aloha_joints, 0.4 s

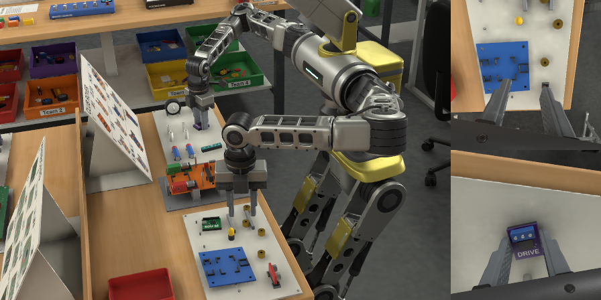R joints 97 80 -113 120 -98 75 -155, 344 -349 14, 0 0 -100, -27 96 0, 35. L joints 123 60 -122 101 -74 85 -74, 436 317 151, 0 0 -100, -94 34 0, 38. Torso joints 399. Base. Camera 769 1293 948, -25 -81 -53, -95 32 -5
[2.154, 1.044, -2.124, 1.766, -1.300, 1.484, -1.288, 0.34, 1.696, 1.404, -1.978, 2.095, -1.702, 1.314, -2.707, 0.32, 0.399, 0.000, 0.000, 0.000]

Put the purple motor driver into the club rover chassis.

[2.146, 1.045, -2.128, 1.770, -1.307, 1.473, -1.286, 0.34, 1.723, 1.394, -1.967, 2.103, -1.680, 1.344, -2.651, 0.23, 0.404, 0.000, 0.000, 0.000]
